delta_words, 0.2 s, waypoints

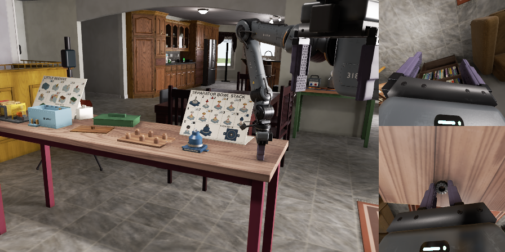R 337 472 1358, 0 100 0, 14 0 99, 30. L 213 52 473, 0 100 0, 60 0 -80, 94. Base. Camera 487, 1 24 97, 100 -2 0

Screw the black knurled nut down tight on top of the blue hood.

R left 1 up 25 away 1 ccw 6 close 8 B500500500
